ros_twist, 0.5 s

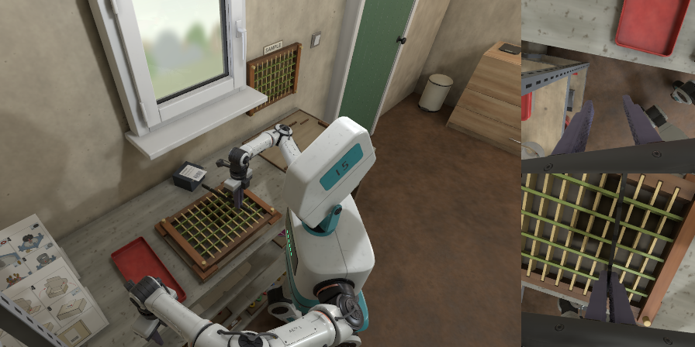R 307 -317 132, 3 4 -100, -63 -77 -5, 5. L 540 185 149, 1 0 -100, -50 -86 -1, 50. Base. Camera 305 546 1147, -7 -72 -69, -100 8 2

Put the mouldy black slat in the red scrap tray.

right_twist: {linear: {x: 0.148, y: 0.192, z: 0.005}, angular: {x: 0.03, y: -0.03, z: -0.13}}
right_gripper: {position: 0.000}
left_twist: {linear: {x: 0.000, y: 0.000, z: 0.000}, angular: {x: 0.00, y: 0.00, z: 0.00}}
left_gripper: {position: 0.050}
cmd_vel: {linear: {x: 0.000, y: 0.000}, angular: {z: 0.000}}
